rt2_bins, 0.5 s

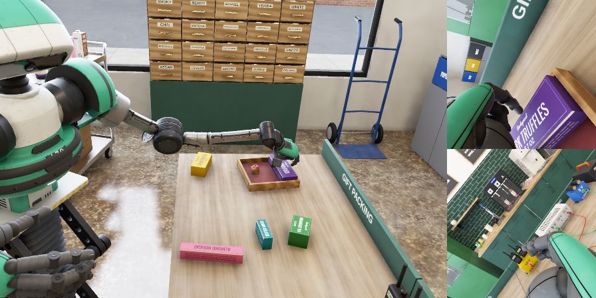R 418 -301 409, 35 93 -10, 93 -36 -10, 96, tips 15 -12 123, 21 106 124, 4 106 125, -13 107 122, -28 104 102. L 537 656 48, -26 42 -87, -84 -54 -1, 42, tips 16 -7 125, 16 -85 126, 6 -43 68, -10 -41 59, -22 -41 53. Base. Camera 759 -604 769, -31 83 -47, 93 37 5

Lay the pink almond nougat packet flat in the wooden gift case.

0 128 128 128 128 128 128 0 128 128 128 128 128 128 128 128 128 128 128 128 128 128 128 125 109 152 128 128 115 142 127 129 128 128 127 128 128 129 131 128 127 131 127 128 129 128 128 128
